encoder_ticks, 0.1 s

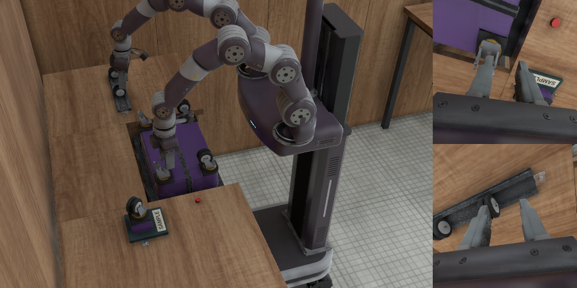R joints 25 43 16 72 1 44 -11, 522 -401 98, 8 -2 -100, 25 97 0, 44. L joints -9 20 30 89 1 40 17, 459 124 125, 1 -1 -100, -14 99 -1, 34. Torso joints 701. Base. Camera 643 1355 1273, -20 -72 -66, -96 28 -1
2334,2541,2225,2870,2064,2552,1919,44,1945,2276,2385,3066,2055,2506,2239,34,701,0,0,2048

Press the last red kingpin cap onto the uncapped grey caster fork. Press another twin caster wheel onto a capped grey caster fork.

2372,2611,2202,2794,2089,2570,1729,44,2000,2222,2428,3146,2054,2444,2287,34,701,0,0,2048
